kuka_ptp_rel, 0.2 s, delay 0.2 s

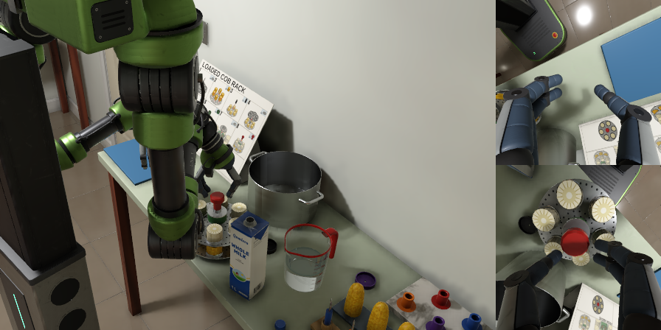R joints -43 -2 114 -43 -112 -99, 384 -39 1022, 0 -1 -100, -57 82 0, 47, tips 0 -33 145, 12 32 147, -12 30 146. L joints -8 -21 128 -33 -84 -125, 363 241 1004, 0 0 -100, 64 77 0, 48, tips 0 33 145, 12 -32 146, -12 -32 147. Torso joints 785. Base. Camera -398 -859 1902, 61 55 -57, 69 -72 3

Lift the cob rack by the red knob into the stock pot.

R: PTP_REL {A1 0.33, A2 -1.99, A3 1.19, A4 0.75, A5 2.28, A6 -0.94}
R: GRIP(47.6)
L: GRIP(47.7)
